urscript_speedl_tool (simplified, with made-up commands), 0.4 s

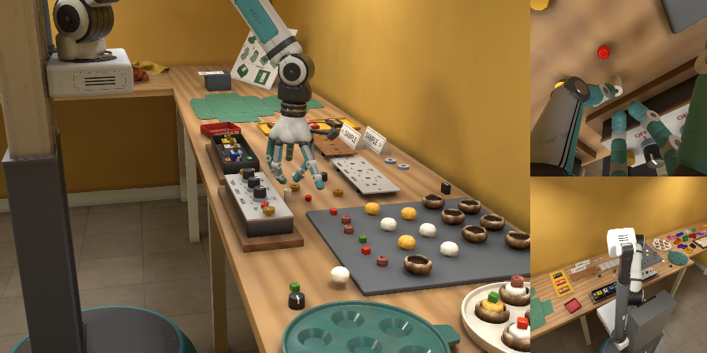R 52 464 1351, -7 100 -2, -96 -7 -27, 23, tips 0 -19 147, 113 -37 129, 11 16 147, -11 16 147, -113 -37 129. Base. Camera 528, 0 32 95, 100 1 0

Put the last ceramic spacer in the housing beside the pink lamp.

speedl(in_tool([-0.002, -0.005, 0.063, 0.00, -0.02, 0.00]), a=5)
rq_move(219)
set_thumb([0.000, 0.000, 0.000])
set_index([0.000, 0.000, 0.000])
set_middle([0.000, 0.000, 0.000])
set_ring([0.000, 0.000, 0.000])
set_little([0.000, 0.000, 0.000])
set_base([0.000, 0.000, 0.000])
